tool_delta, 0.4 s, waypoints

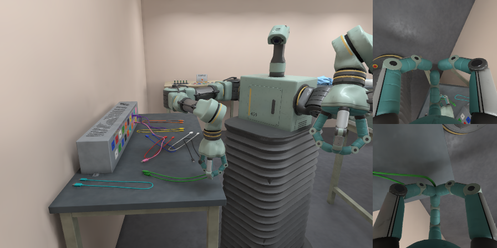R 84 430 741, 0 100 1, 69 1 -72, 0, tips 0 -6 133, 7 4 133, -7 5 132. L 324 217 466, -21 93 -31, -50 -38 -78, 12, tips 0 14 132, 12 -7 132, -12 -7 133. Base. Camera 487, 0 30 95, 100 2 0

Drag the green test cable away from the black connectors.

R504546547500500500517t500518483i476487475m524486475 L500500500500500500501t500500500i500500500m500500501 B500500500
